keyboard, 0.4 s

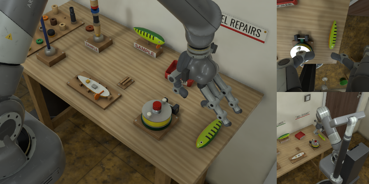R 163 696 648, 5 100 -5, 76 -7 -65, 47, tips 0 -36 158, 30 125 157, 0 34 160, -30 124 157. Camera 830, 0 71 70, 100 1 0

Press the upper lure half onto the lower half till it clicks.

> d55 f60 s21
